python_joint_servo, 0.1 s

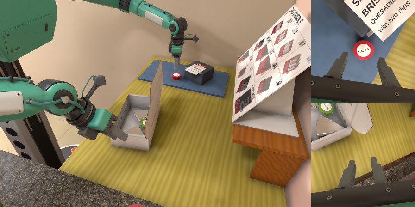R joints 94 63 -117 120 62 -37 -10, 562 -239 188, 44 36 -82, 90 -25 37, 30. L joints 56 56 -68 88 70 -80 34, 613 409 96, 4 0 -100, 9 -100 0, 60. Torso joints 812. Base. Camera 771 -601 617, -21 76 -61, 96 27 0
right.servo_j([1.641, 1.092, -2.041, 2.086, 1.074, -0.644, -0.173])
right.gripper.move(0.030)
left.servo_j([0.969, 0.977, -1.186, 1.530, 1.227, -1.389, 0.600])
left.gripper.move(0.060)
torso.move(0.812)
base.move(0.000, 0.000, 0.000)

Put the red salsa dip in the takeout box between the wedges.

left.servo_j([0.968, 0.976, -1.187, 1.529, 1.227, -1.389, 0.600])
left.gripper.move(0.068)
